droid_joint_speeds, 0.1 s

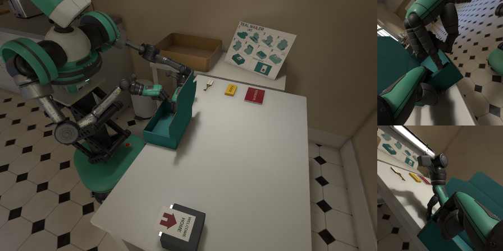R joints 35 15 -59 116 -16 -61 46, 481 111 835, 47 24 -85, 76 38 52, 0, tips 21 44 80, 17 51 125, 6 43 74, -10 40 66, -22 39 60. L joints 54 39 -45 83 91 -73 -63, 534 126 766, 2 -9 -100, -4 99 -9, 3, tips 15 -42 122, 20 -60 124, 4 -60 124, -12 -60 120, -28 -61 109. Torso joints 187. Base. Camera 924 -642 1476, -28 67 -69, 92 39 1

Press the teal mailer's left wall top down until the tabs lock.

[-0.01, 0.00, 0.00, 0.00, -0.01, 0.00, 0.00, 1.00, 0.000, 0.000, 0.000, 0.008, -0.013, -0.008, 0.000, 0.000, 0.000, 0.000, 0.000, 0.000, 0.000, 0.000, 0.000, 0.00, 0.00, 0.00, 0.01, 0.00, 0.00, 0.00, 1.00, 0.000, 0.000, 0.000, 0.000, 0.000, 0.000, 0.000, 0.000, 0.000, 0.000, 0.000, 0.000, 0.000, 0.000, 0.000, 0.000, 0.000, 0.000, 0.00]
